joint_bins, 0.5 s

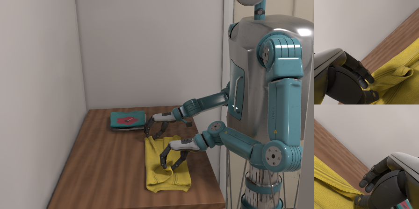R joints -6 24 -27 109 -37 -37 59, 453 -196 35, 50 0 -87, 87 1 50, 17, tips 15 31 125, 21 63 126, 5 63 126. L joints 7 29 -58 116 -44 -65 76, 393 108 42, 44 0 -90, -90 0 -44, 16, tips 15 -32 124, 21 -63 126, 4 -62 125. Torso joints 350. Base. Camera 458 1301 683, -2 -95 -32, -100 3 -3

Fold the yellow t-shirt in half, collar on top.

137 141 119 143 171 95 107 74 128 129 128 128 127 128 128 127 128 129 128 131 140 154 114 110 74 128 127 128 128 128 127 128 127 128 128 128 128 128
